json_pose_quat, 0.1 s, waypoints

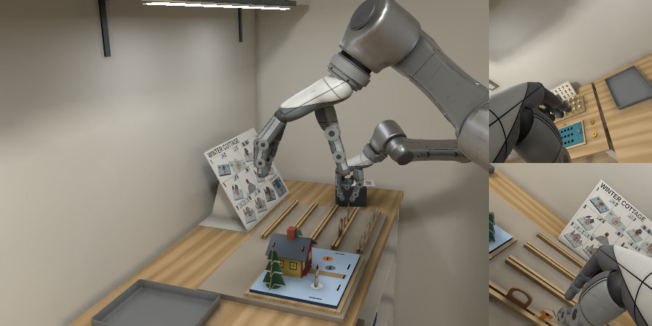R 469 -485 936, 4 -1 -100, 96 -28 5, 4, tips 16 36 134, 17 66 136, 7 47 80, -11 44 71. L 589 251 1249, 0 0 -100, -100 0 0, 104, tips 9 10 133, 25 -112 135, 6 -113 135, -11 -113 131. Base. Camera 574 996 1465, 14 -95 -27, -99 -13 -3
{"right": {"position": [0.469, -0.485, 0.936], "rotation": [0.018, 0.799, 0.600, 0.014], "gripper": 0.004, "thumb": [0.016, 0.036, 0.134], "index": [0.017, 0.066, 0.136], "middle": [0.007, 0.047, 0.080], "ring": [-0.011, 0.044, 0.071]}, "left": {"position": [0.589, 0.251, 1.249], "rotation": [0.001, 0.707, -0.707, 0.000], "gripper": 0.104, "thumb": [0.009, 0.010, 0.133], "index": [0.025, -0.112, 0.135], "middle": [0.006, -0.113, 0.135], "ring": [-0.011, -0.113, 0.131]}, "base": [0.000, 0.000, 0.000]}

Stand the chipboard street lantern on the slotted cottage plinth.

{"right": {"position": [0.460, -0.524, 0.927], "rotation": [0.015, 0.799, 0.601, 0.011], "gripper": 0.005, "index": [0.016, 0.066, 0.136], "ring": [-0.010, 0.044, 0.071]}, "left": {"position": [0.589, 0.250, 1.249], "rotation": [0.000, 0.707, -0.707, 0.000]}, "base": [0.000, 0.001, 0.000]}
